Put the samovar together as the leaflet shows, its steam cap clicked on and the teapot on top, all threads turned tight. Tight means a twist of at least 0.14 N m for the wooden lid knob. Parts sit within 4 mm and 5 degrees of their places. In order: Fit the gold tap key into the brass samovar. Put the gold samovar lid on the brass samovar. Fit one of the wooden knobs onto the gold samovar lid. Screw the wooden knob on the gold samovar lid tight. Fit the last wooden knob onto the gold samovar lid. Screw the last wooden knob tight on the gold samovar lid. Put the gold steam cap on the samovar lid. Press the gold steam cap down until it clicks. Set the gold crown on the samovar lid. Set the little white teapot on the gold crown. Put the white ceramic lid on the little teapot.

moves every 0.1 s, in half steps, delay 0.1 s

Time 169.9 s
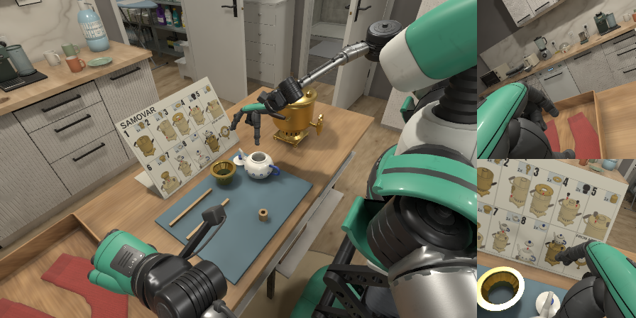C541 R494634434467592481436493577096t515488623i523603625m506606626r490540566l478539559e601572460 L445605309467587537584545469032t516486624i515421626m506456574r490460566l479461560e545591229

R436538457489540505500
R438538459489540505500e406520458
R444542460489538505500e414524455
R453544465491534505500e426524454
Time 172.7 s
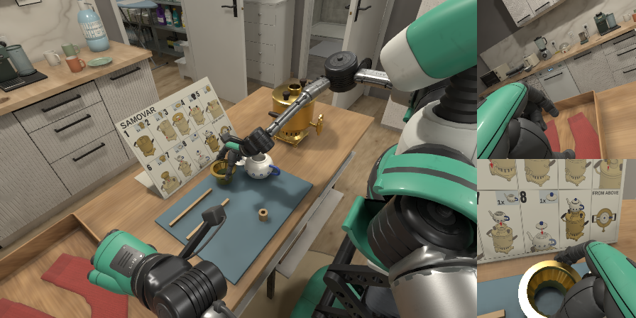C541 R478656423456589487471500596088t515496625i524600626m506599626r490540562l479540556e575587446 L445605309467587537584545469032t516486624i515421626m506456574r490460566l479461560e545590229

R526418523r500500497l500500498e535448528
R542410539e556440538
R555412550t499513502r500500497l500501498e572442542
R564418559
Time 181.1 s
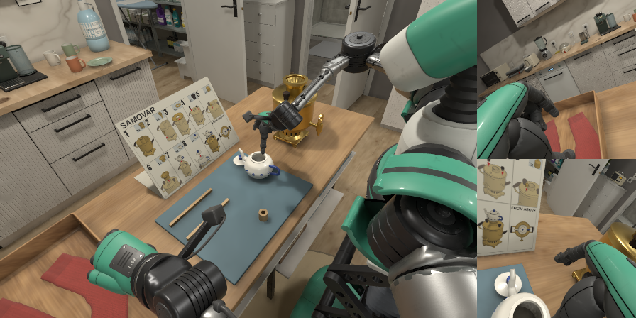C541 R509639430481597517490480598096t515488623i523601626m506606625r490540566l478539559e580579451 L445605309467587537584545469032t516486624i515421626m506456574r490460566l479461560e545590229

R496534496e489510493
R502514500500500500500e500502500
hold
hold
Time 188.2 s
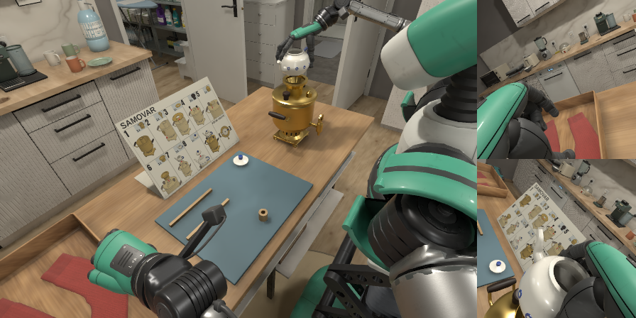C541 R547591484480596482402479495096t515488623i521603625m504604626r488600622l472598605e649576457 L445605309467587537584545469032t516486624i515421626m506456574r490460566l479461560e545590229

R504524504502494500500
hold
hold
hold
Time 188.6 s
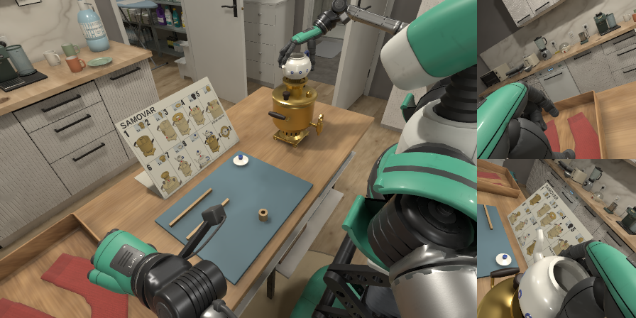C541 R548595485481597482403479491096t515488623i521604625m504603626r488600622l472598605e649577457 L445605309467587537584545469032t516486624i515421626m506456574r490460566l479461560e545590229

R500502498
R500506498496500500500t498520504
R500510498492500501500
R500512498492500501500
R500512496494502501500
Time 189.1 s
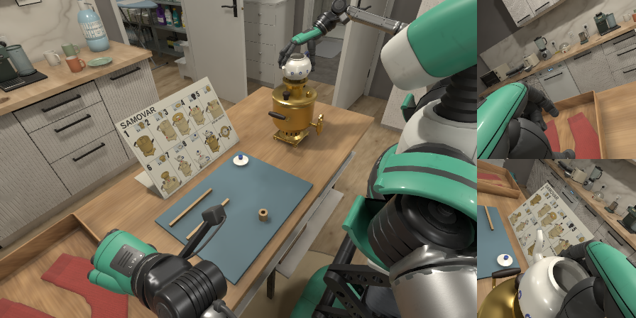C541 R548597485481596479403479491096t514487623i521604624m504603626r488600622l472598605e649577457 L445605309467587537584545469032t516486624i515421626m506456574r490460566l479461560e545590229

R500514498
R500514498
R500512500
R502512500
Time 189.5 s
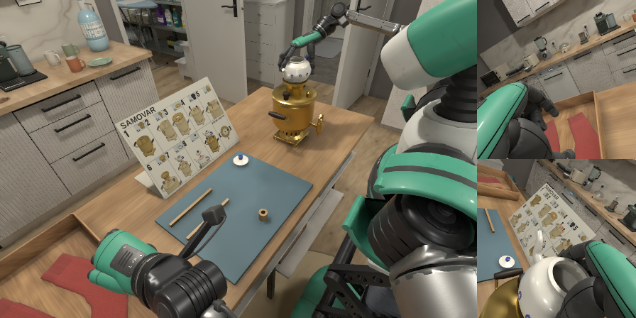C541 R548599484480595477403478493096t514487623i521604624m504603626r488600622l472598605e650578457 L445605309467587537584545469032t516486624i515421626m506456574r490460566l479461560e545590229

R502512500
Rt500521504i499493502m500492500r501496501
R500500500
R500500500
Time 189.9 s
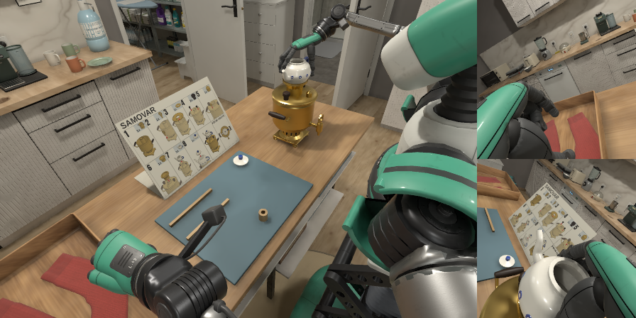C541 R548600484480595477403478493096t514487623i521605624m504603626r488600622l472598605e650578457 L445605309467587537584545469032t516486624i515421626m506456574r490460566l479461560e545590229

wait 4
R500502500t500513503i500494502m500494501r501497500
Rt500504501i500498501m500498500r500499500l500501500
Rt500499500i500500499m500501500r500501500
Rt500499500i500500499m500502500r500502500l500501499
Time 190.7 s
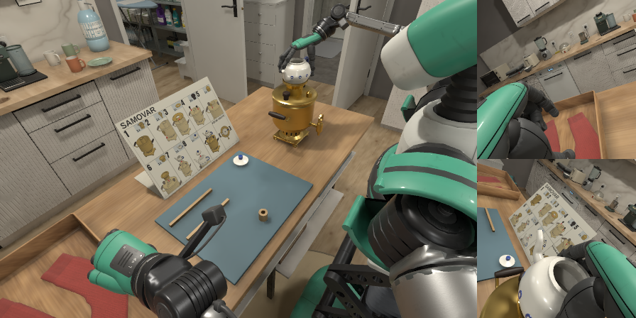C541 R548600484480595477403478493096t514486622i521607624m504604626r487601622l472599605e650578457 L445605309467587537584545469032t516486624i515421626m506456574r490460566l479461560e545590229

Rt500499500i500500499m500503499r500503500l500502499
Ri500503498m500503499r500503500
Rt501498499i500507495m500506497r500508497l500506497
Rt501490494i500516488m500512493r500511495l500513491
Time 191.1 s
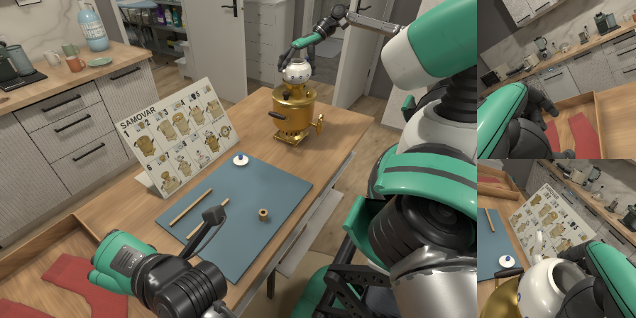C541 R548600484480595477403478493096t514482621i521607623m504607625r487604622l472601604e650578457 L445605309467587537584545469032t516486624i515421626m506456574r490460566l479461560e545590229

Rt501488492i500516488r500510495
Rt498494495i500508494r500509495
Rt500501499i500499501l500504496
Rt499503501i500495504l499504497
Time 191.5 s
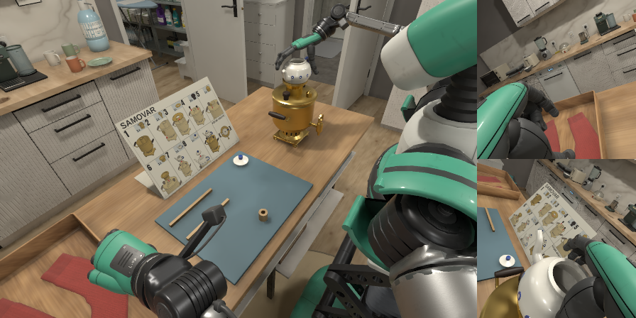C541 R548600484480595477403478493096t514472615i521622613m503618618r487617616l472612597e650578457 L445605309467587537584545469032t516486624i515421626m506456574r490460566l479461560e545590229

Rt501502501
Ri500498502
R500498500l500501499
R500480500
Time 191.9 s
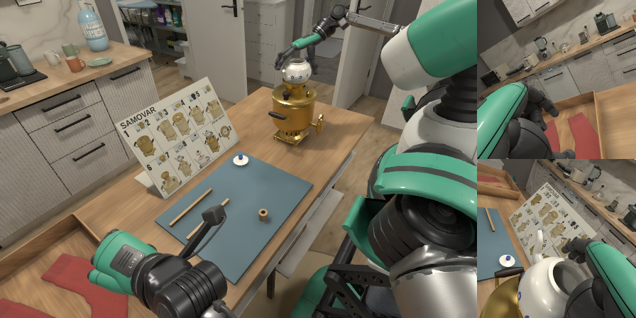C541 R548600484480595477403478493096t514475616i521618617m503618618r487618615l472615594e650578457 L445605309467587537584545469032t516486624i515421626m506456574r490460566l479461560e545590229

R500456500
R500432498
R500422498
R500432500
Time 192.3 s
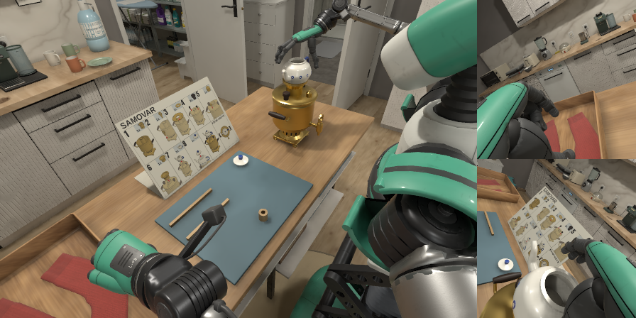C541 R548590484480595477403478493096t515475616i521618617m503618618r487618615l472614595e647575458 L445605309467587537584545469032t516486624i515421626m506456574r490460566l479461560e545590229

R500454500
R500480500
R500494500
hold
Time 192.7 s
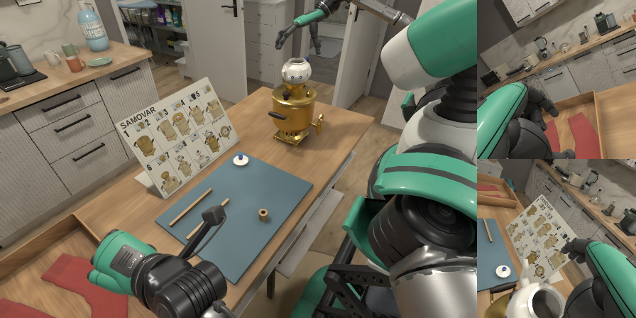C541 R548581484480595477403478493096t515475616i521618617m503618618r487618615l472614595e645574459 L445605309467587537584545469032t516486624i515421626m506456574r490460566l479461560e545590229

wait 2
Rt501501500i500499501m500498500
Rt501503502i498496503m500478502r500489503l500499500
Rt500507504i496492505m501444490r500453500l501476511
Rt501510506i495490506m502433466r501431478l505441503
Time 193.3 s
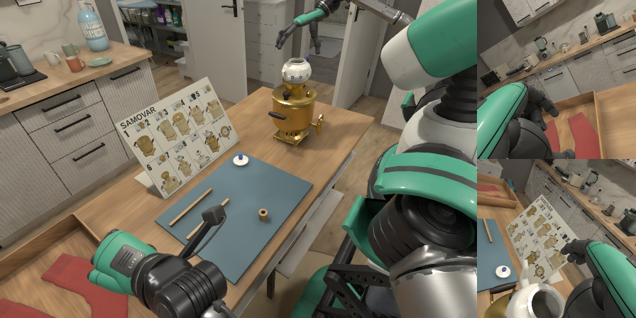C541 R548581484480595477403478493096t515478618i519614620m504592619r487601618l473608600e645574459 L445605309467587537584545469032t516486624i515421626m506456574r490460566l479461560e545590229

Rt500509505i496491504m502452460r502439454l507430474
Rm502480468r500468454l504454455
Rr501491473l501484463
Rm500499494l501499483
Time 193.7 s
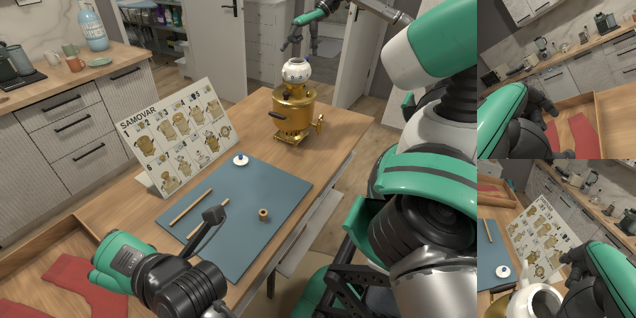C541 R548581484480595477403478493071t515487623i515603625m506544577r489540569l478539565e645574459 L445605309467587537584545469032t516486624i515421626m506456574r490460566l479461560e545590229

Ri500503499m500500497l501500495
Rr500500498
Rl500500499
hold
hold
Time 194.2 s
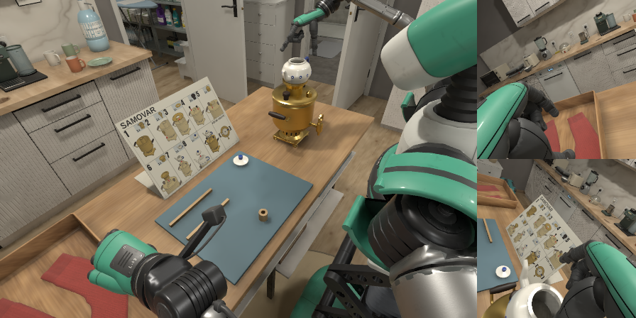C541 R548581484480595477403478493072t515487623i515605624m506544574r490540566l478539560e645574459 L445605309467587537584545469032t516486624i515421626m506456574r490460566l479461560e545590229

hold
R485502486504500498500t500509501i500496501
R467500472508500499500t500514501i500491501
R447488454512500497500t500516501i500488501
R432480441516500498500t500513500i500490500e463472506
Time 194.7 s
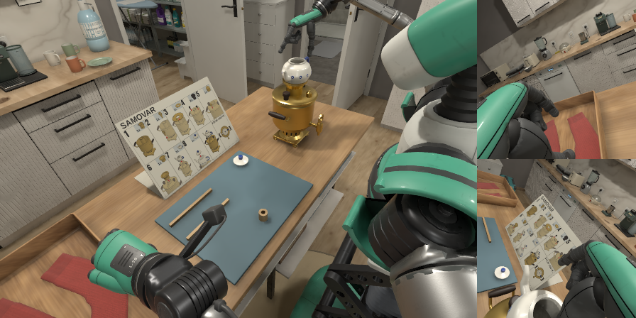C541 R542580480482597481402480492054t515500624i515595626m506544574r490540566l478539560e643573459 L446605309467587537584545469032t516486624i515421626m506456574r490460566l479461560e545590229

R421488431520500498500t500514500i500490499e455468507
R419510429521500496500t500513500i500489500e455472505
R425540434521500496500t500513500i500488500
R434564439520500498500t500510500i500487500
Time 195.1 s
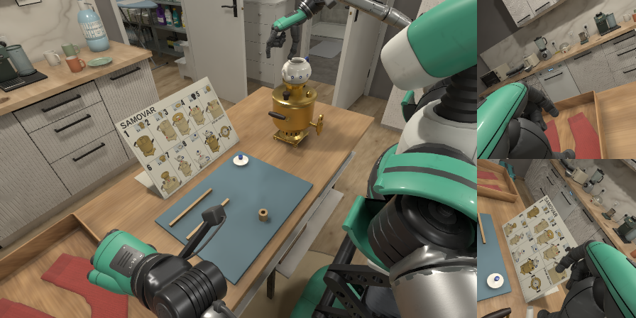C541 R526581466484599495402484489031t515516624i515581625m506544574r490540566l478539560e634568460 L445605309467587537584545469032t516486624i515421626m506456574r490460566l479461560e545590229

R445582448520500498500t500508500i500488500
R453592453520500498500t500502499i500495499l501500499
R458598457520500498500t500498500i500499500l501500500e476502503
R462600458520498498500t500498500i500499500e470500503
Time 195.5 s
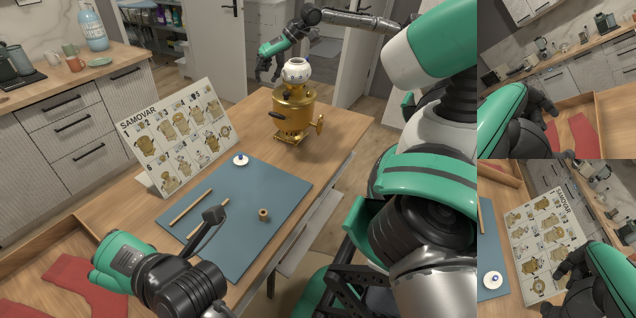C541 R516599457486599509402488486021t515522624i515572625m506544574r490540566l479539559e629569461 L445605309467587537584545469032t516486624i515421626m506456574r490460566l479461560e545590229

R464600460520500498500t500507499i501491499m500500499r500501499l500500499
R464602458520500498500t500501500i500499500m500500501r500501500l500501500
R464600458520500498500t500503500i500497500m500500501
R464600458521500496500t501509498i501491498m500500498r500500498l500500499
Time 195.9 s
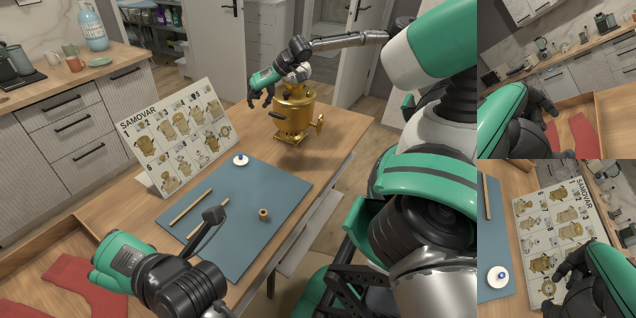C541 R509619449489597523402492485017t515524624i516569625m506543575r490541566l479539559e620571462 L445605309467587537584545469032t516486624i515421626m506456574r490460566l479461560e545590229

R462600458521500496500t500501500i500499500m500500499r500499500l500499500e432512497
R458600457522500498500t499498501i499504501m500500501e424512492
R454598457522500498500m500500502r500500501
R454594461520500498500m500500501
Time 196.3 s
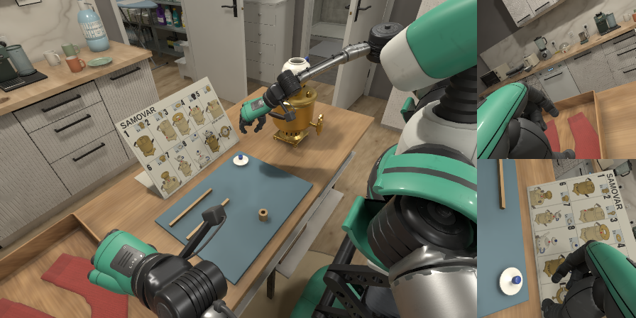C541 R501638441491592537401497483016t515525624i515569626m506543575r490540566l478539559e604574461 L445605309466587537584545469032t516486624i515421626m506456574r490460566l479461560e545590229

R458592477518500498500t500499500
R464586496518500498500
R477568510514500499500
R488546515e483514492
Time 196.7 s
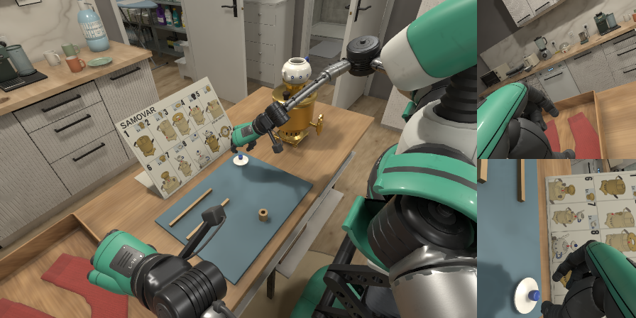C541 R494655439493588548401501483017t515524624i515570626m506544575r490540566l478539559e591583457 L445605309467587537584545469032t516486624i515421626m506456574r490460566l479461560e545590229

R497522514
hold
R502504502
hold
